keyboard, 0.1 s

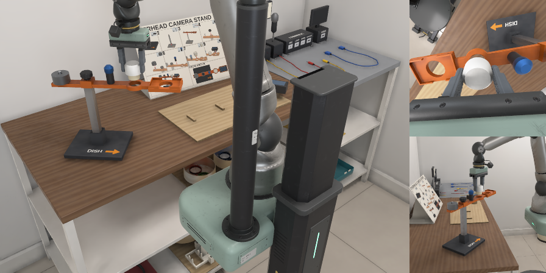R -227 505 1139, -1 100 0, -99 -1 17, 49. Base. Camera 809, -1 56 83, 100 1 0

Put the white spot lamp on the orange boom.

> d1 f8 x10
